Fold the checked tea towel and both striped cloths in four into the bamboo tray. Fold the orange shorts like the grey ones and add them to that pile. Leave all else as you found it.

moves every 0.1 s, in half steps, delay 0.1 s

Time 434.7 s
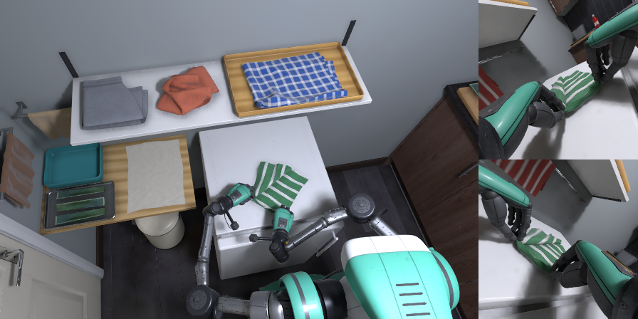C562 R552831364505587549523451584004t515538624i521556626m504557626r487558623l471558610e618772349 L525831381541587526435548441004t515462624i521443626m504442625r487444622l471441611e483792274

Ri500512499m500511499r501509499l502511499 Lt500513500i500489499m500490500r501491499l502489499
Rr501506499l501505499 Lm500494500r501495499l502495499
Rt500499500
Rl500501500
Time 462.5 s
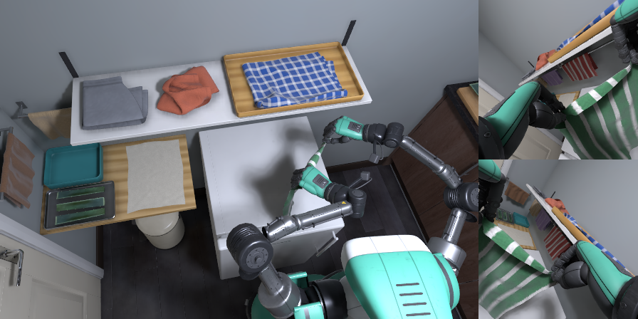C562 R587746404461591517419458542000t515537625i521551626m504548626r487547622l472549610e694745350 L560746365471591530567542439000t515465626i522451625m505451625r487453621l473451609e514706298

hold
hold
hold
L499498498
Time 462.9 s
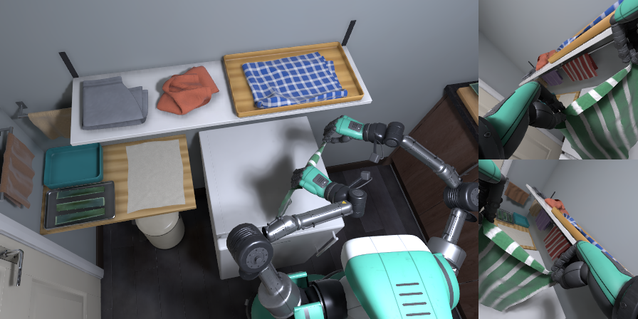C562 R587746404461591517419458542000t515537625i521551626m504548626r487547622l472549610e694745350 L560746365471591530567542439000t515465626i522451625m505451625r487453621l473451609e514706298

hold
hold
hold
hold
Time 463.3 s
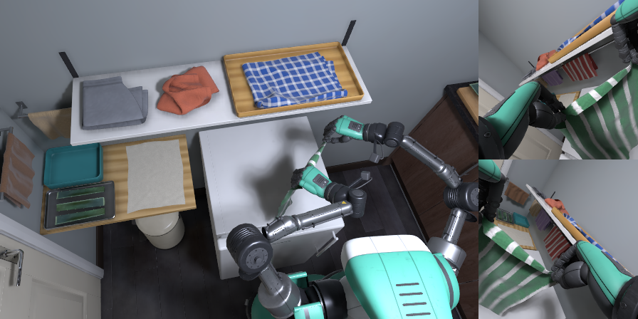C562 R587746404461591517419458542000t515537625i521551626m504548626r487547622l472549610e694745350 L560746365471591530567542439000t515465626i522451625m505451625r487453621l473451609e514706298

hold
hold
hold
hold
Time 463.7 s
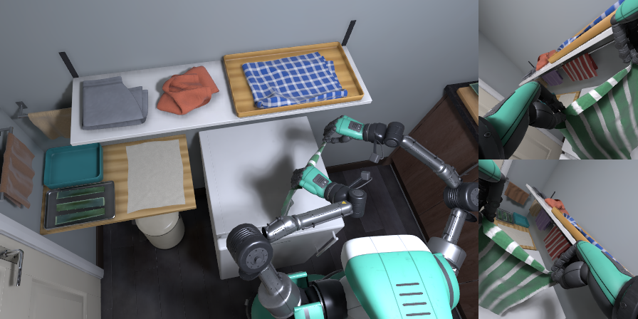C562 R587746404461591517419458542000t515537625i521551626m504548626r487547622l472549610e694745350 L560746365471591530567542439000t515465626i522451625m505451625r487453621l473451609e514706298

hold
hold
hold
hold
